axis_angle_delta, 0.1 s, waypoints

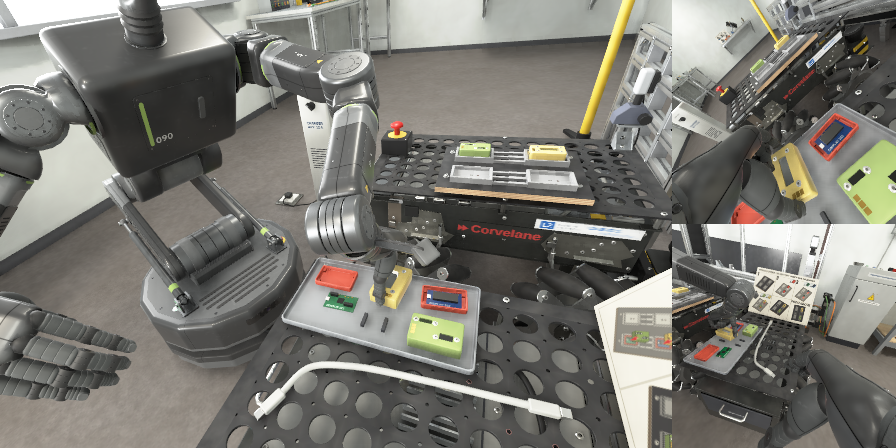R 518 -300 183, -9 45 -89, 94 32 7, 96, tips 15 -12 123, 21 106 124, 4 106 125, -13 107 122, -28 104 102. L 650 85 42, 0 2 -100, 25 -97 -2, 51, tips 15 -1 125, 16 -90 125, 6 -44 70, -10 -40 62, -21 -39 56. Base. Camera 904 -235 473, -62 52 -59, 70 70 -12

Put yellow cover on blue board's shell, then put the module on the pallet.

right position: 0.1 -0.1 -0.1; rotation: -0.21 0.97 0.07 0.9
left position: 0.9 0.5 1.4; rotation: 0.06 0.13 -0.99 9.7; gripper: 3.6; thumb: 0.1 -2.3 0.0; index: 0.1 2.4 -0.1; middle: 0.0 0.0 -0.1; ring: 0.0 0.0 -0.3; little: 0.0 0.0 -0.2
base: 0.0 0.0 0.0
